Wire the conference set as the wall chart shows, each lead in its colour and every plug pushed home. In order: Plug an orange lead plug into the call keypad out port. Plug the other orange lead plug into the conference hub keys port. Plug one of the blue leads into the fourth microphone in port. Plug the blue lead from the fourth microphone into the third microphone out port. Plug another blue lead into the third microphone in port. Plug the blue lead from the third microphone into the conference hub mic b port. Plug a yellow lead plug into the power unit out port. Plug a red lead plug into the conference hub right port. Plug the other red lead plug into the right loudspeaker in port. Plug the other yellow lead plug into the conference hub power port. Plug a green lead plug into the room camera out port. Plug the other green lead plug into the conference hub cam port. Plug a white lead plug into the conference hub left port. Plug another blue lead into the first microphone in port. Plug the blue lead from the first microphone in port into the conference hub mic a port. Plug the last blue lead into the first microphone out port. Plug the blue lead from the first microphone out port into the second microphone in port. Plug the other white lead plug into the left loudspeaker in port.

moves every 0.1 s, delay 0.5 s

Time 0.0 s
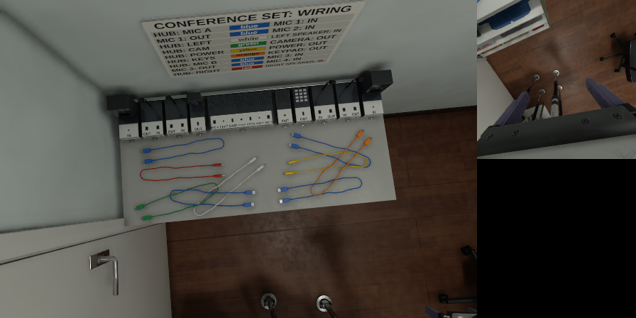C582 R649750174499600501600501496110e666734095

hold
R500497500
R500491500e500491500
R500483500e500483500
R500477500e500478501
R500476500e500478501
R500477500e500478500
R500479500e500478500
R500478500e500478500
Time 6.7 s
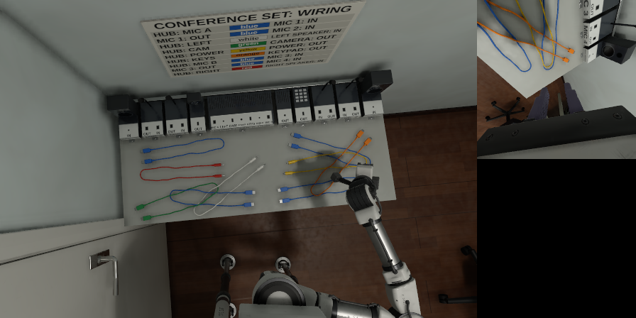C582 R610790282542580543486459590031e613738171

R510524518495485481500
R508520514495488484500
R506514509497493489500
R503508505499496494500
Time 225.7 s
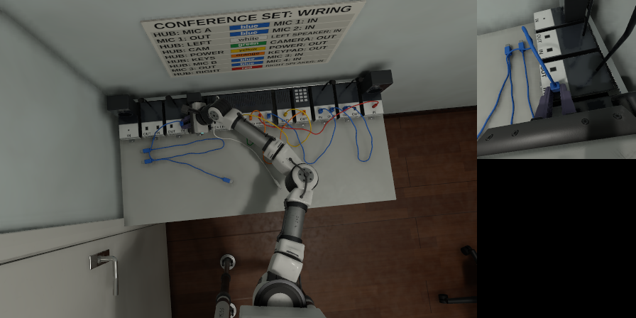C582 R443820326434575496490496599015e550768269

R500499500500500500513
hold
hold
hold
hold
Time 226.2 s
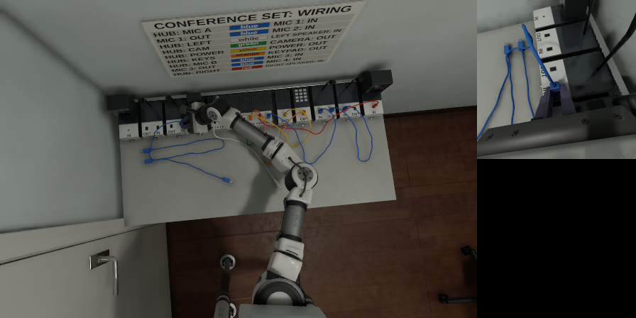C582 R443820326435576496490497599015e549768269

hold
R501499500
R504496500
R508491500
R513486500
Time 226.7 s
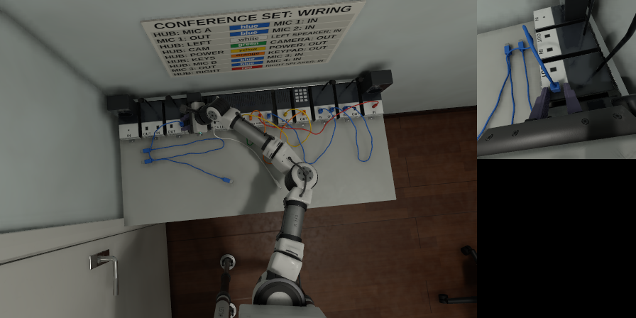C582 R443820326435576496490496599028e549767269

R516481499e515488499
R518477499
R519473495499500499500
R520468490499500497500
R519468483497501491500
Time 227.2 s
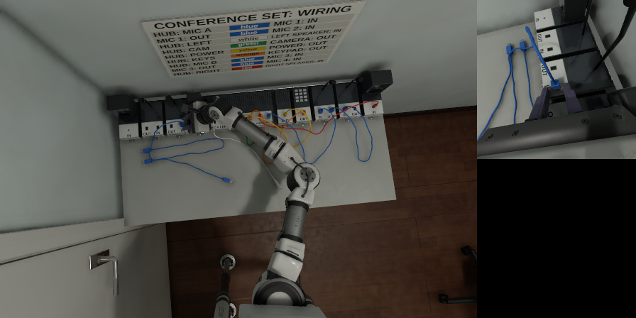C582 R445817326435576496490496599028e551767269

R516473477494501484500e506459504
R514481473492502478503e493453509
R512488470491503474500e484455510
R512493468491504472500e478458509
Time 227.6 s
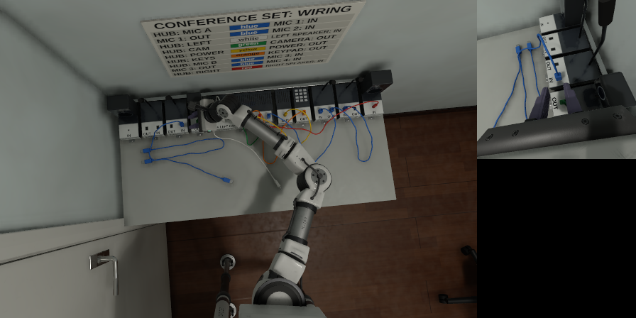C582 R454804324437577496490497599028e561760267

R512498467492504471500
R511503466493505470500
R511507466494505470500
R510510466495504470500e462482507
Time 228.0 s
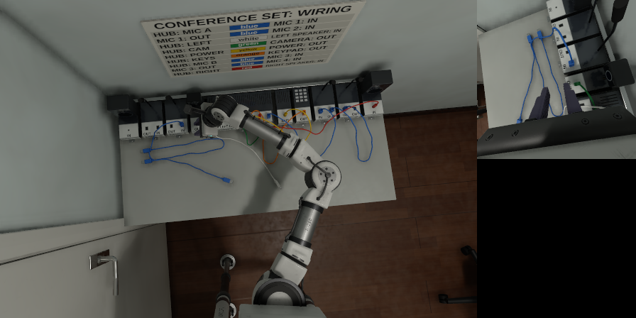C582 R461795313462592489495510599029e560741270

R510514467496504470500e459486506
R509517469498504470500
R509520471499504470500
R508523474500504470500e447501502
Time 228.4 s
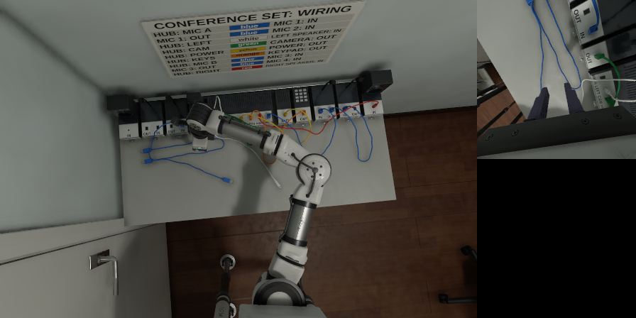C582 R465795300497598481507519598031e551731272

R508526478500503470500e443503499
R507526482501502472500e444508496
R506527486502501477500e453516495
R505523492502501484500e468519496
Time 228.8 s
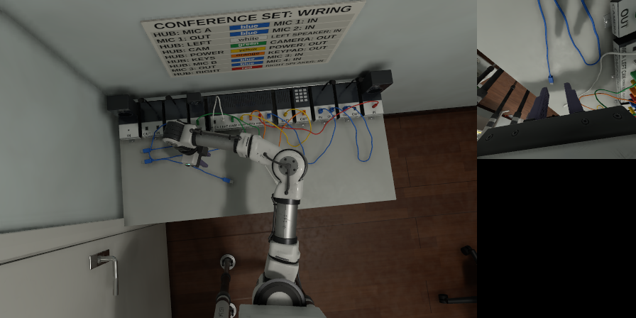C582 R470802287538589476521517596031e535726275

R504516496501500491500e485516498
R503509498e494509500
Re499501500
hold
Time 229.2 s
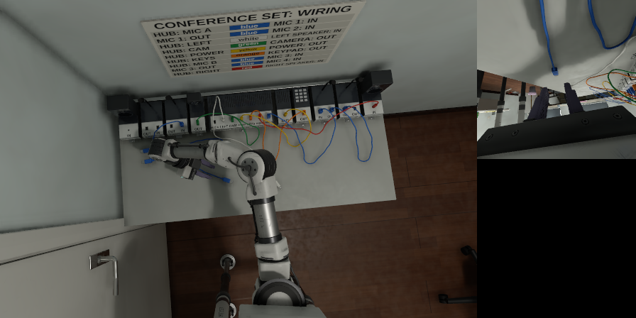C582 R474814277573563475530503595031e507730275

hold
hold
hold
R507501498
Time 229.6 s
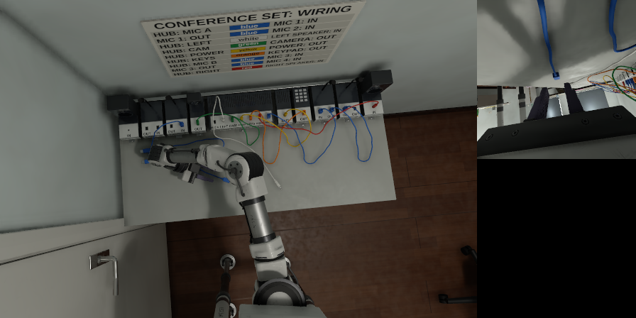C582 R475819276578557475531499595031e503734274

R515503496
R522506494
R526509493
R522513495e515499502
R514517496500500501500
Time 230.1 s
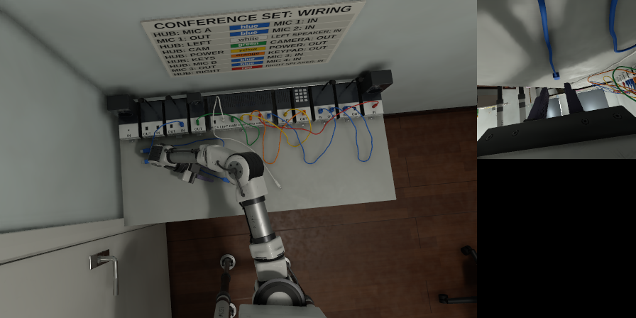C582 R475819275578557475530500595031e504734275

R506515498
R502510499
R500505500
hold
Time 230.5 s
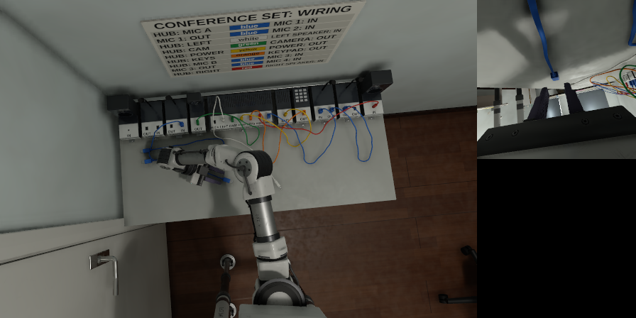C582 R484821273578557475530500595031e510733276

hold
R500500500500500500469
hold
hold
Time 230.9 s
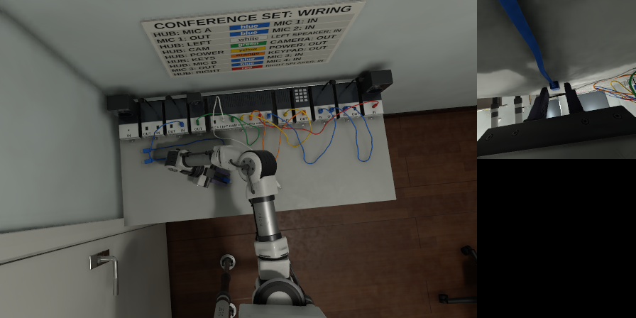C582 R488827272578558475530500595031e512736276

hold
hold
hold
hold
hold
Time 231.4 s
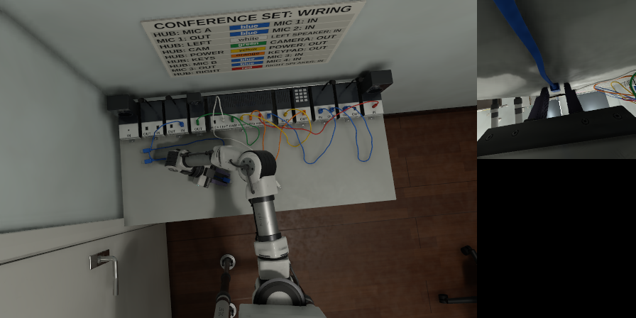C582 R488828272578558475530500595023e512736276

R500496500
R502492499
R507486497
R514481493
R525478487500500501500e524473499
R535476482499500503500
R540472481499499509500
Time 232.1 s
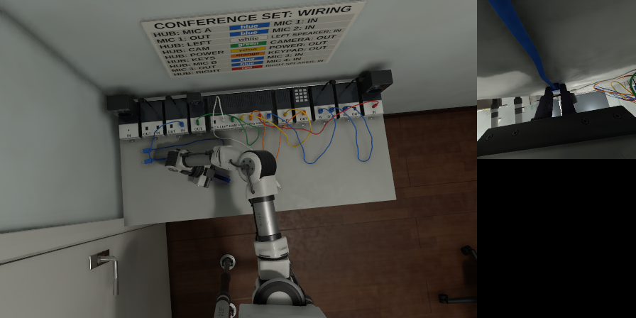C582 R488827272578558475530500595015e513735276

R540468483498499516500
R532465488498499522500e582466475
R522464495498498525500e589481468
R508465505499497527500e578496466
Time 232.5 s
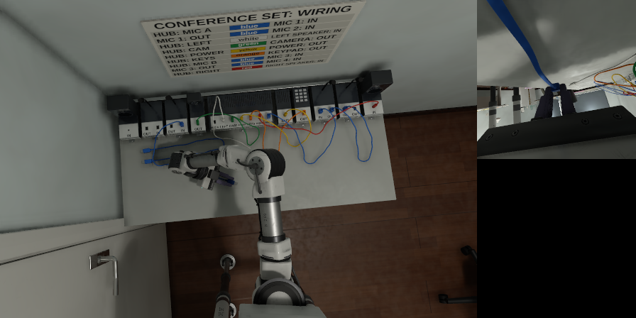C582 R496818268577559476530500595015e524724276

R495468515500496528500
R482473525501495528500
R472478533502495528500
R464484540503495528500e516520496
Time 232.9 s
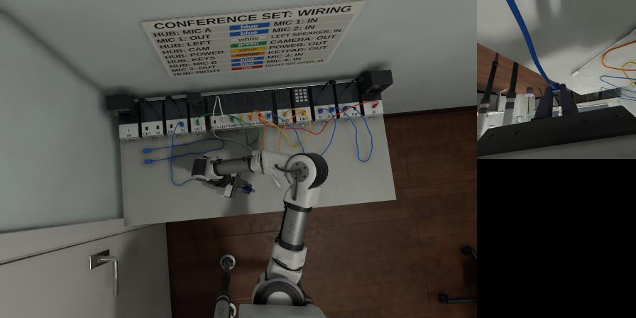C582 R509806262563574476527508596015e548711269

R459489545504495528500e508526503
R457495548505495527500e502531508
R458501551506495526500e498538511
R460507552507496526500e496542511
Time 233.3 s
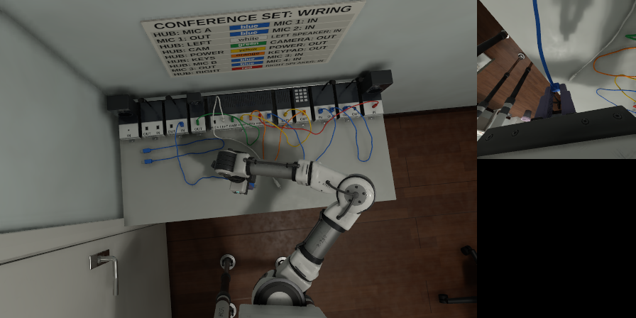C582 R508792268529594479516517597015e575711255

R462513552507496525500e494545510
R468520552508496523500
R474526551507497521500
R481529546506499516500e485541507
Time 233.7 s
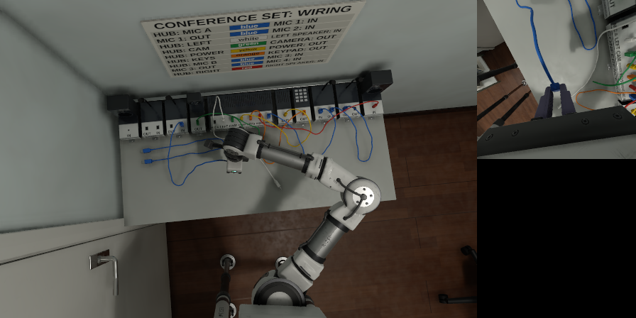C582 R492787286490598485502515599015e579721256

R488529539504500510500e483529507
R494525529e484518507
R497521520501500501500e486512506
R499514512e491506504
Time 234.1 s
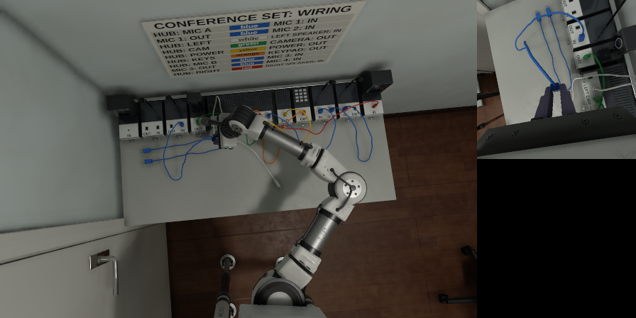C582 R475793311454588493490503600015e575746261

R500508506
hold
hold
hold
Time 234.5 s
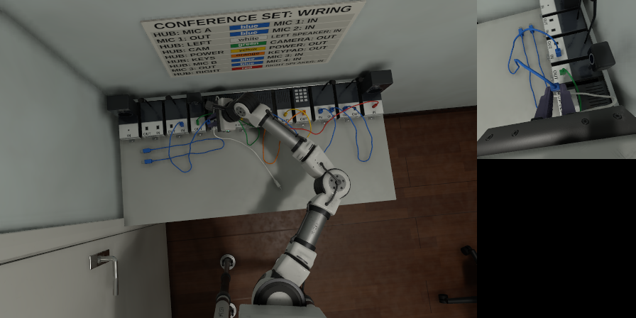C582 R471804326443582497490497599015e568755264

hold
hold
R500503501
R500507501
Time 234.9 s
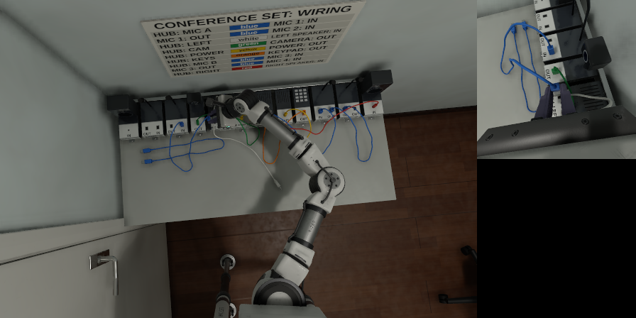C582 R470807329443582497490497599015e567756265

R500509500
R500509500
R500509501
R499509501
R501508501500501500500
R503507501
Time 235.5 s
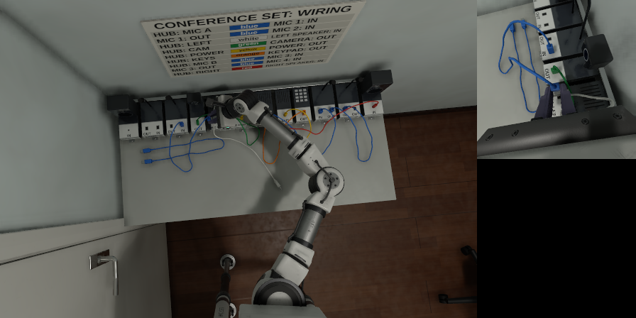C582 R470810329443582497489497599015e567757265

R506504501
R508502501
R508500500
R507500500e505497498
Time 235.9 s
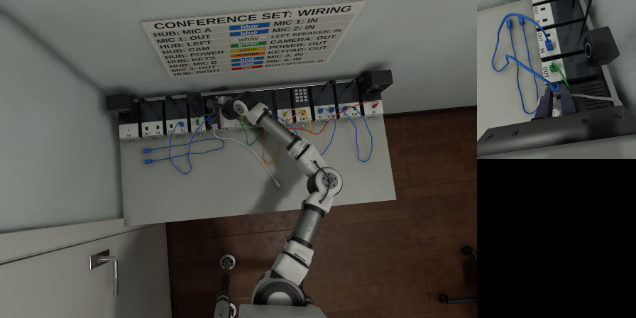C582 R470813329443582497490497599015e566759264

hold
hold
R501500500
hold
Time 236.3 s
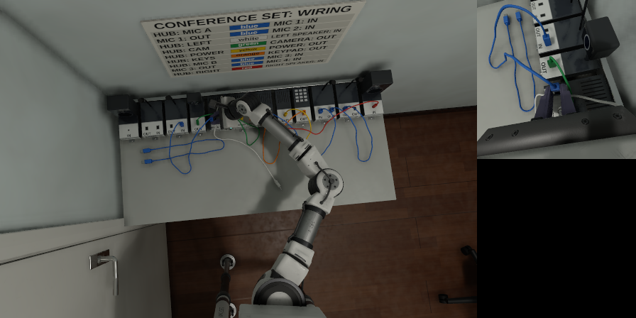C582 R473815329443582497490497599015e567760264

hold
hold
R500501500
R500502500500500501500
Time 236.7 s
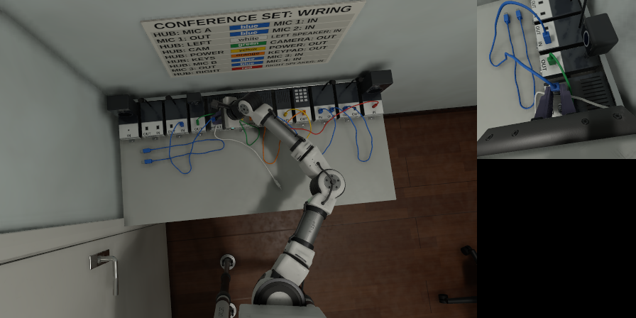C582 R474815329443582497490497599015e568760263

R500504500
R501505500
R500506500
R500506500
R500507500
R500508500
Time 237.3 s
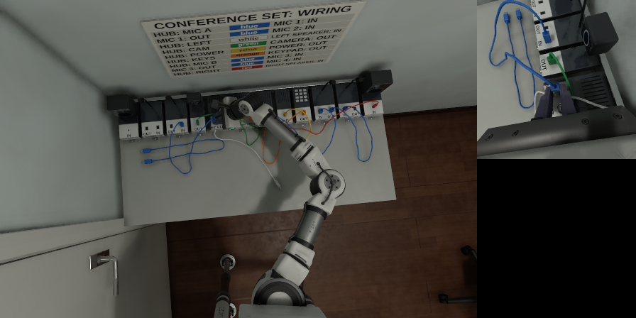C582 R475815329443582497490496599015e569760263

R500509500
R500509500
R500511500
R500513501
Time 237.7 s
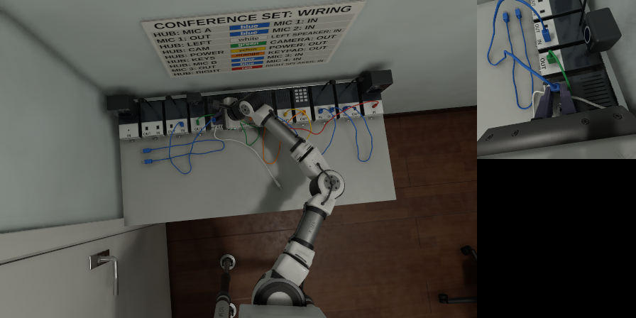C582 R475817329442581497490497599015e568762263

R500514501
R500514501
R500515501
R500518501
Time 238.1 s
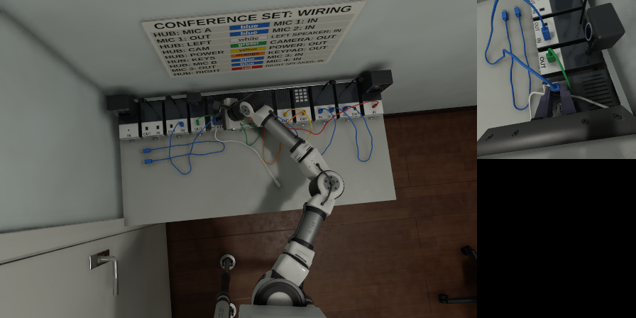C582 R475818329442581497490496599015e568763262

R500503502500500500500
R500502501500500498500
hold
hold
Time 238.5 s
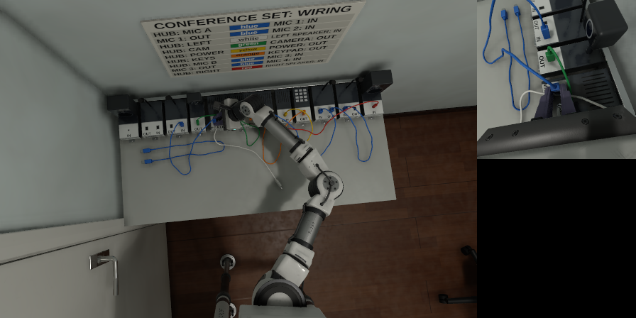C582 R475819329441581497490496599015e568764262

hold
hold
R500500500500500500500
hold
